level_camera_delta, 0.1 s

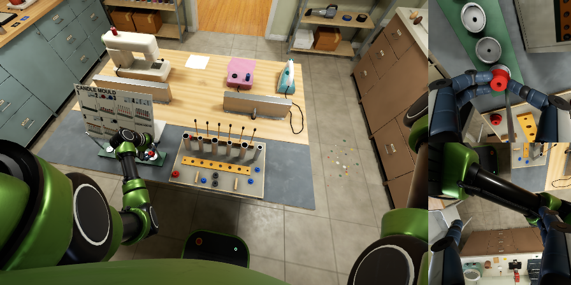R 373 182 66, 0 100 0, 18 0 98, 126, tips 0 -75 146, 12 74 147, -12 74 147. L -330 857 447, -1 100 -1, 61 2 79, 20, tips 0 19 129, 12 -18 130, -12 -18 130. Base. Head 10 59. Camera 1769, 0 86 52, 100 0 0

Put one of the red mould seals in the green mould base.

R500500500 L504507498500500497485t500495498i500504498m500505497 B500500500 E500500
